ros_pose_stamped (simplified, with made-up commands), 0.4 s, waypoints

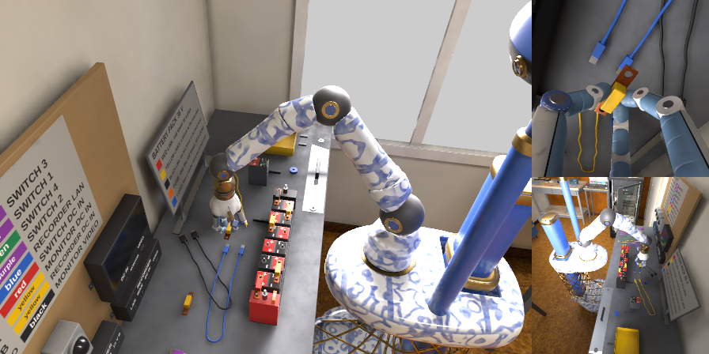R 541 -28 105, 0 -1 -100, 100 0 0, 8, tips 0 -19 147, 5 6 144, -7 5 145. Base. Camera 304 771 1075, 11 -73 -67, -99 -16 2
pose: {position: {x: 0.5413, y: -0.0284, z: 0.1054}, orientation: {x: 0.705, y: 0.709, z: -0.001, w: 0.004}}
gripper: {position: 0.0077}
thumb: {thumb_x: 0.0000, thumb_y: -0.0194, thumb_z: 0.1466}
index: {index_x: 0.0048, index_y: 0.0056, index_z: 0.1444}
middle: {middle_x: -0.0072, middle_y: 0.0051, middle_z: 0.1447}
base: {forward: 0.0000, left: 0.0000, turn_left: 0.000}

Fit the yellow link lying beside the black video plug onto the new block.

pose: {position: {x: 0.4572, y: 0.0205, z: 0.1717}, orientation: {x: 0.708, y: 0.706, z: -0.004, w: 0.001}}
gripper: {position: 0.0000}
thumb: {thumb_x: 0.0000, thumb_y: -0.0045, thumb_z: 0.1396}
index: {index_x: -0.0053, index_y: -0.0038, index_z: 0.1367}
middle: {middle_x: -0.0002, middle_y: -0.0049, middle_z: 0.1387}
